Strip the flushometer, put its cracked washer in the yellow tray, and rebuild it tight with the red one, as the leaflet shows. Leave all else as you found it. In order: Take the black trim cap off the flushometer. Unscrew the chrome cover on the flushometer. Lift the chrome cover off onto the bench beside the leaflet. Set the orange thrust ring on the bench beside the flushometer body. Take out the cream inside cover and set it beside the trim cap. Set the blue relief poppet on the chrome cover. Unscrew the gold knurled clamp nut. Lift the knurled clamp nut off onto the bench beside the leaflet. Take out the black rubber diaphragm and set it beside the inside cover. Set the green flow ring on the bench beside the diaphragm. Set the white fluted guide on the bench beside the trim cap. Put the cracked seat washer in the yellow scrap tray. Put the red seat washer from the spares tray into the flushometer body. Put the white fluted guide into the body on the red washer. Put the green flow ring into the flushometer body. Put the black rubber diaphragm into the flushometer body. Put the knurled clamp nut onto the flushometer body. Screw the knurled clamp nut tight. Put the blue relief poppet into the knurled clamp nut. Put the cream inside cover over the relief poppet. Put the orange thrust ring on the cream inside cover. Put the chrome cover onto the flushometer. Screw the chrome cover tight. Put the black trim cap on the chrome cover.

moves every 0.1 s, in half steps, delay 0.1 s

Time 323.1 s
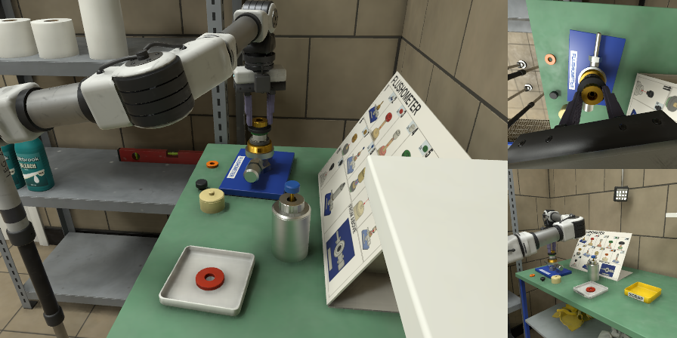C528 R502586465499600499597501526037e465540383

R500498500499394498500
R500498500499394498500
R500498500499394498500
R500498500499394498500
R500498500499394498500
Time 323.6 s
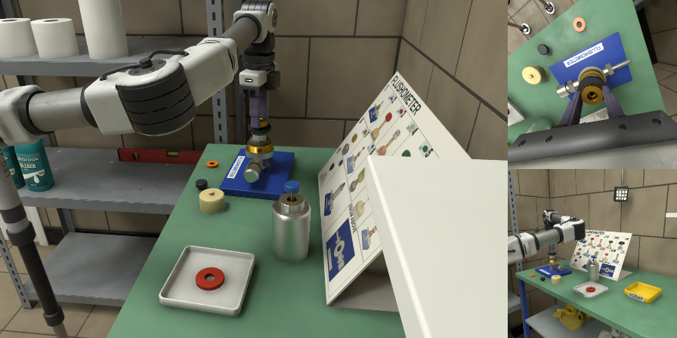C528 R502586465500600499531501595037e466542383

R500498500500394500500e499494498
R500498500500394500500
R500498500499416498500e498490501
R500498500499458498500
hold
